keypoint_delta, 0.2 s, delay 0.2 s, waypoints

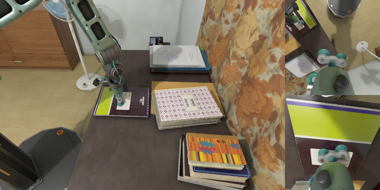R -121 576 529, 1 100 -1, -30 1 95, 0. L -275 257 771, 0 100 0, -67 0 74, 40. Camera 590, -1 71 70, 100 2 0

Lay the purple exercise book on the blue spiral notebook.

R500504500511500462488500538 L501500500
